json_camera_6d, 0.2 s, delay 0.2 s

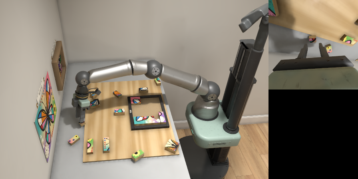R -286 148 1420, -16 90 40, 55 42 -72, 40. Base. Camera 1066, 1 -78 -63
{"arm": {"position": [-0.286, 0.148, 1.420], "rotation": [0.822, -0.105, 0.560, 0.547, 0.422, -0.723], "gripper": 0.040}, "base": [0.000, 0.000, 0.000]}

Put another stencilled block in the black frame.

{"arm": {"position": [-0.283, 0.159, 1.430], "rotation": [0.819, -0.098, 0.565, 0.548, 0.423, -0.722], "gripper": 0.040}, "base": [0.000, 0.000, 0.000]}
